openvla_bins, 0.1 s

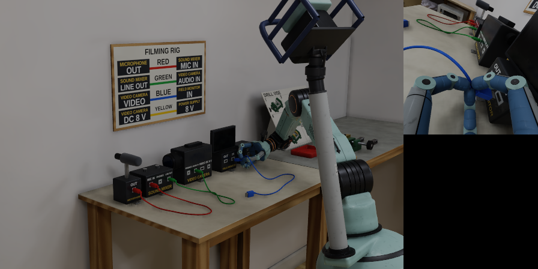R 162 105 2102, -74 35 -58, -63 -4 78, 4, tips 0 -10 133, 9 5 134, -9 4 133. Base. Camera 603, 0 -98 -21

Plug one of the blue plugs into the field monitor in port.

127 128 129 128 128 128 0 128 128 128 128 128 128 128 128 128 128 128 128
